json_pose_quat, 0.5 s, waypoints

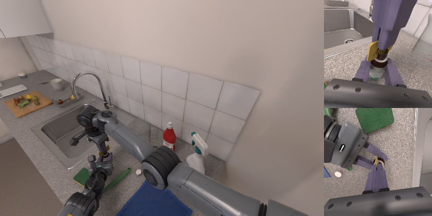R 720 -177 124, 0 0 -100, 99 15 0, 1. L 723 -181 54, 74 -58 -34, -62 -78 0, 34. Base. Camera 219 -64 693, 54 -59 -60, -74 -67 0
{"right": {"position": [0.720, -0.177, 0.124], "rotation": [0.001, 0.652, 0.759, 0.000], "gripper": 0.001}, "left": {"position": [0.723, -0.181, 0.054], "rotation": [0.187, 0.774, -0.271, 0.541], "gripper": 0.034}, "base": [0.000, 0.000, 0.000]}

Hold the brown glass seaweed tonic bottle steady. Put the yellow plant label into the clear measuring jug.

{"right": {"position": [0.721, -0.176, 0.137], "rotation": [0.001, 0.649, 0.761, -0.001], "gripper": 0.000}, "left": {"position": [0.722, -0.179, 0.039], "rotation": [0.185, 0.783, -0.276, 0.526], "gripper": 0.000}}
